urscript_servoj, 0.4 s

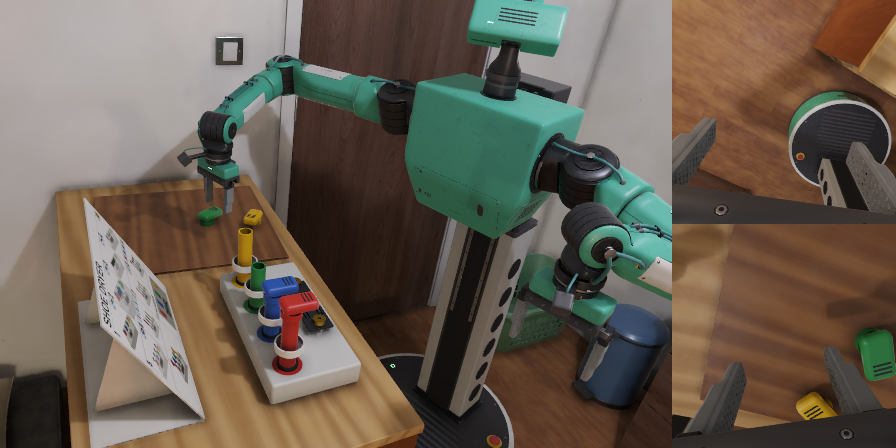R joints 68 85 -77 113 85 -83 23, 455 -495 141, -2 0 -100, 8 -100 0, 66. L joints 59 73 -42 121 92 -110 45, 453 397 280, 0 0 -100, 0 -100 0, 110. Torso joints 676. Base. Camera 1187 579 833, -65 -58 -49, -71 70 11
servoj([1.1831, 1.4852, -1.3391, 1.9669, 1.4845, -1.4531, 0.4010]) # right
rq_move(103) # right
servoj([1.0353, 1.2673, -0.7356, 2.1124, 1.6004, -1.9268, 0.7840]) # left
rq_move(0) # left
set_torso([0.676])
set_base([0.000, 0.000, 0.0000])

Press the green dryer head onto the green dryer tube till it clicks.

servoj([1.0816, 1.6014, -1.3852, 1.8487, 1.5043, -1.2917, 0.0862]) # right
servoj([1.0357, 1.2663, -0.7362, 2.1114, 1.5994, -1.9275, 0.7837]) # left
set_base([0.000, 0.000, 0.0001])
